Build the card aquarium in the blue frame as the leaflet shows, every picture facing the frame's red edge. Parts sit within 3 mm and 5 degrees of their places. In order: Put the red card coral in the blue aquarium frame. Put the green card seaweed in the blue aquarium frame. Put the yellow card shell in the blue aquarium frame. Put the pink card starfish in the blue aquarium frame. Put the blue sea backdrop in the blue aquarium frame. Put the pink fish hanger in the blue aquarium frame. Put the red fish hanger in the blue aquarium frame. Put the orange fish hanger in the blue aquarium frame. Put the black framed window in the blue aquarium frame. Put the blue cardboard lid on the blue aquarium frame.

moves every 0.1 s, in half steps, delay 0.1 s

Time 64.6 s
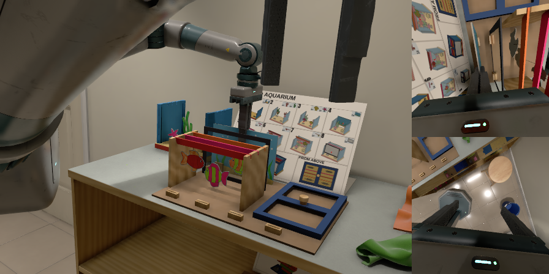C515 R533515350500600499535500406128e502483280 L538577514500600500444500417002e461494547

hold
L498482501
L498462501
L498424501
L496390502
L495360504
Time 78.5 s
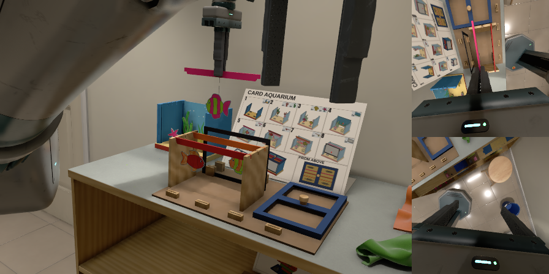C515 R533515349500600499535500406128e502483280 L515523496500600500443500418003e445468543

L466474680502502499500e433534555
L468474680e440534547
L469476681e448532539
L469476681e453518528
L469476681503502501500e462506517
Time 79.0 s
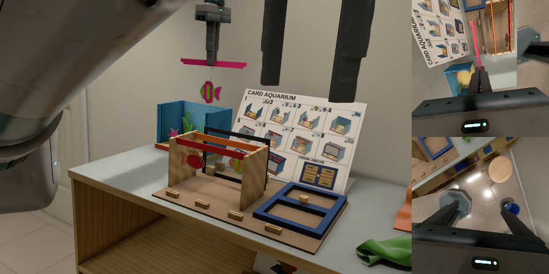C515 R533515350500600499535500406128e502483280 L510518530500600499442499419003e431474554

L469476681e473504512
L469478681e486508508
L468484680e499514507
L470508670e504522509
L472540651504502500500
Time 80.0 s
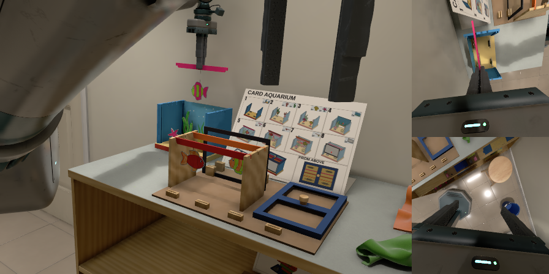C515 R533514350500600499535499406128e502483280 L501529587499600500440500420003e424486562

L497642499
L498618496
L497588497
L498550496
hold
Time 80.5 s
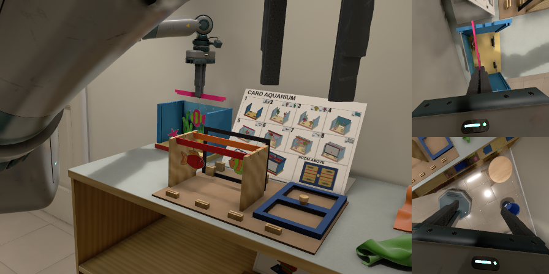C515 R533514350500600499535499406128e502483280 L501555588499600501440500420003e419498568

L499506498
hold
hold
hold
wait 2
L498498496
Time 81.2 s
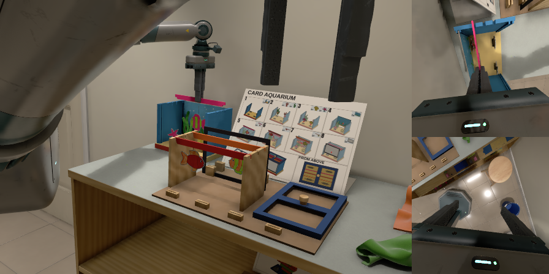C515 R533514350500600499535499406128e502483280 L501559588500600500440500420003e419499568

L498496496
hold
L498496496
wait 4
L497502499
L497508499
L497512499
L497514499
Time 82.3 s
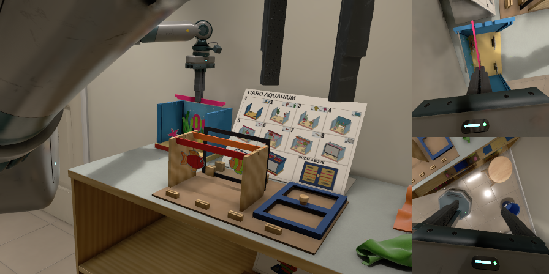C515 R533514350500600499535499406128e502483280 L501559588500600500440500420003e419499568

L497514499
L497514499
L499512498
L499512498
L499512498
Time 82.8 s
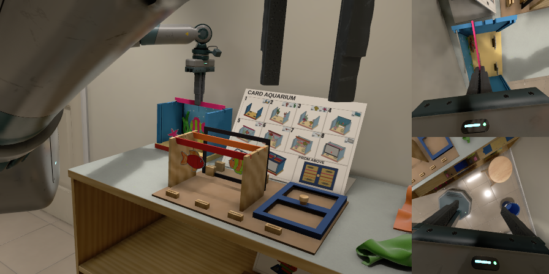C515 R533514350500600499535499406128e502483280 L501562588500600500440500420003e418501569

L497514499
L497514499
L497514499
L497512499
hold
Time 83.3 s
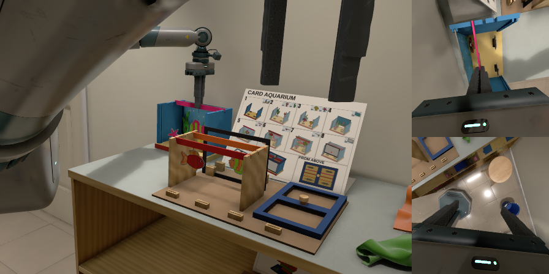C515 R533514350500600499535499406128e502483280 L501565588500600500440500420003e418502569

hold
hold
L499498498500500500515
L499498498500500500508
hold
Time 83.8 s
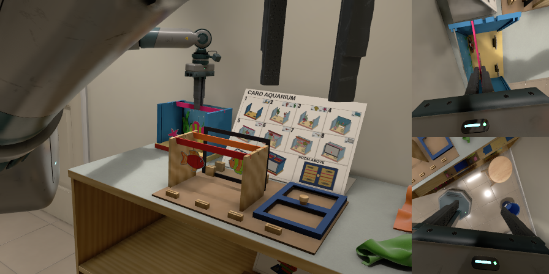C515 R533514350500600499535499406128e502483280 L501566588500600500440500420017e418502569

hold
L497496499
L497482499
L499464498
L499434489
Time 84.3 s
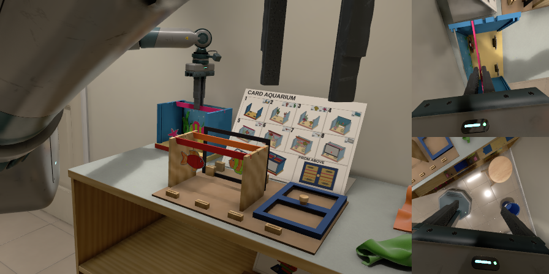C515 R533514350500600499535499406128e502483280 L501565588500600500440500420011e418502569

L502410475500500500504e509460487
L503410444e507456486
L507424409e507458486
L511454370500500500500e506468489
L513478345500498500500e510474489
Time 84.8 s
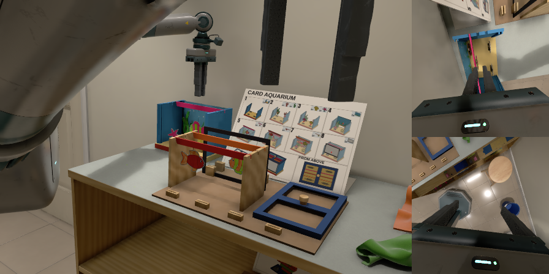C515 R533514350500600499535499406128e502483280 L502551579500600500440500420015e418496567

L513494331e518476487
L514502324498498501504e528476485
L513504322e540474482
L514504320497498499500e551470477
L514504320497498499500e559466471
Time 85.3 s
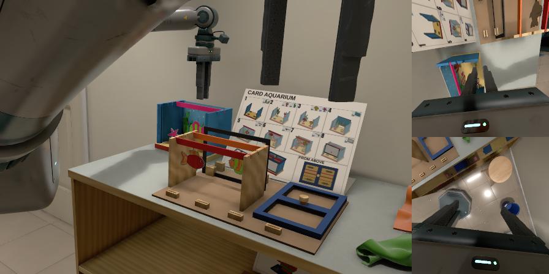C515 R533514350500600499535499406128e502483280 L505550547500600501441501419019e421491565

L514504320e569464464
L514506320e577460456
L514506320498498501500
L514506320498498501504
L514506320497498499503
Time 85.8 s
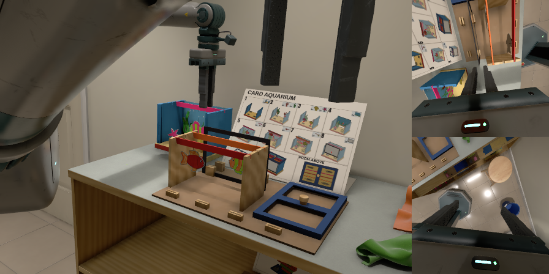C515 R533515350500600499535499406128e502483280 L508551513500600502442501418022e434483558

L514508324497498499500e597460425
L512516329e598464420
L510536354496498500500e591478425
L509560384
L505572425
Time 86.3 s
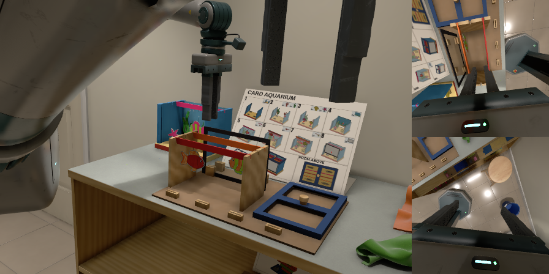C515 R533515349500600499535499406128e502483280 L511554481500600501443501418022e452475543

L501568460
L499546483
hold
hold
hold
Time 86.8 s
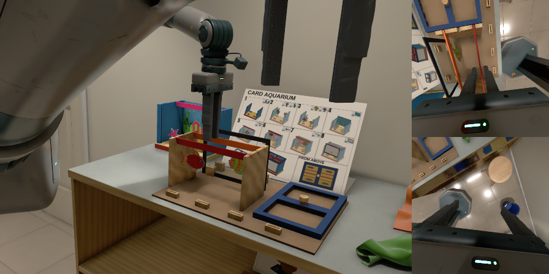C515 R533515350500600499535499406128e502483280 L511564473500600500444500417022e460478539

hold
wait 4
L497500503
hold
hold
hold
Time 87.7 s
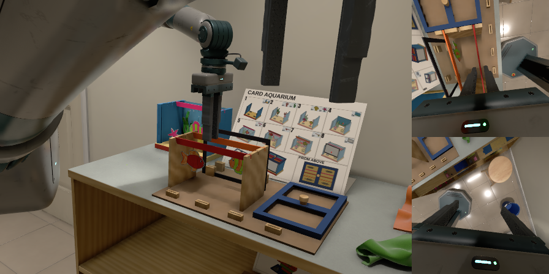C515 R533515350500600499535500406128e502483280 L511565474500600500444500417022e460478539

hold
L498508501
L498518501
L498530501
L498538501
L498536501
L496530502
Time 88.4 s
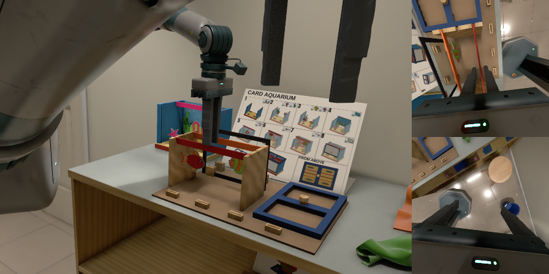C515 R533515350500600499535500406128e502483280 L511568473500600500444500417022e461480540

L496518502
hold
hold
L498500501500500500478
hold
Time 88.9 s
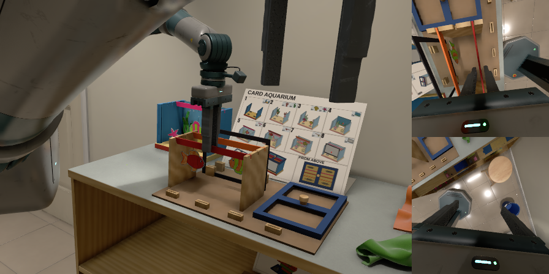C515 R533515350500600499535500406128e502483280 L511572474500600500444500417022e463483540

hold
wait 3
L498482501
L498460501
L498418501e477458493
L496384502
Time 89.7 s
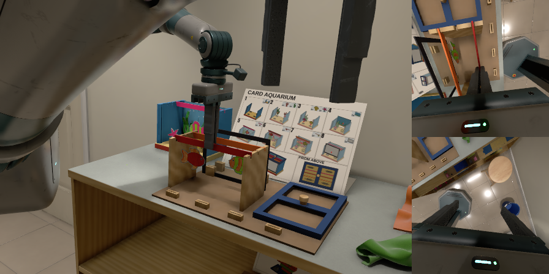C515 R534515350500600499535500406128e502483280 L511570473500600500444500417003e462482540

L495356504
L493350510
L491372537
L489404571e442478527
L483442616500502500500
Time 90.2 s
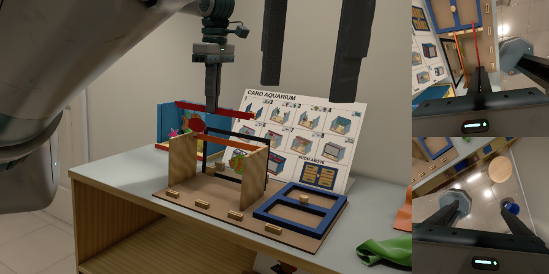C515 R533515349500600499535500406128e502483280 L511544476500600500444500417003e455471539

L478466649
L473480673
L472486680e409546575
L471488682503502501500e411544565
L472488684e416544556
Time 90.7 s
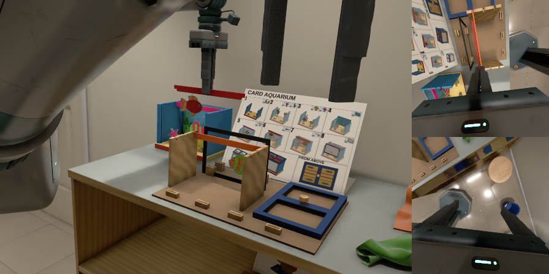C515 R533514350500600499535500406128e502483280 L507538505501600499443499418003e438476552

L470488685503502501500e423544548
L471490687e431544542
L472490684503502501500e441540536
L472490684e452536529
L472488684e462530522
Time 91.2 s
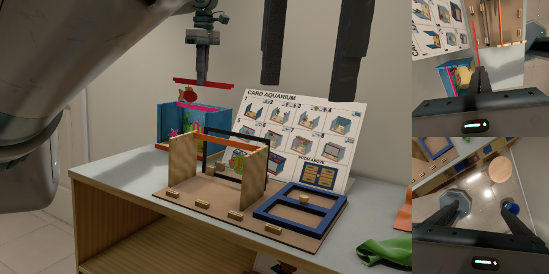C515 R533514350500600499535500406128e502483280 L503536541500600499442499419003e423484562

L474490683e472526515
L474492675503502501500e483522510
L477502660e494520507
L481530623e498526510
L486564585e492534512
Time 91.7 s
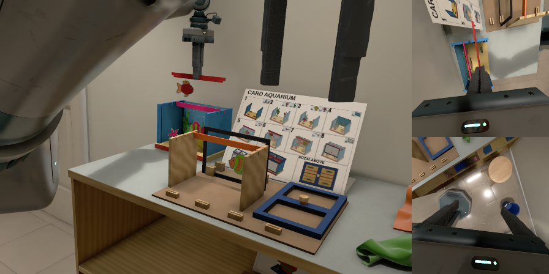C515 R533514350500600499535499406128e502483280 L498535574500600498441499419003e417490566

L493600547e488546517
L497618521e484552518
L497610508e490546516
L498586501
L497552499
